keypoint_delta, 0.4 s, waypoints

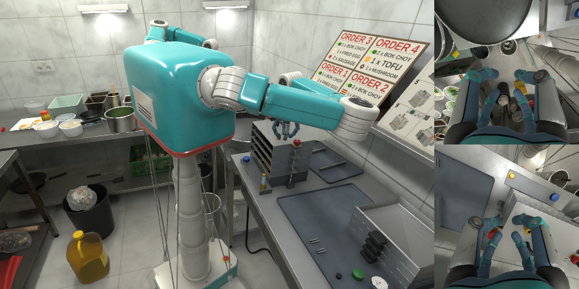R 258 473 847, 2 100 2, 13 -2 99, 28, tips 0 -21 123, 21 0 123, 0 21 123, -20 0 123. L -39 425 1315, 0 100 0, 75 0 -66, 40, tips 0 26 123, 26 0 123, 0 -27 123, -27 0 123. Base. Camera 746, -1 52 86, 100 2 0

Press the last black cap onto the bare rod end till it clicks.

R530561360489499506507500492t500501500i500500500m500500500r500500500 L500500500496500503503500497t500500500i501500500m500500500r500500500 B500500500
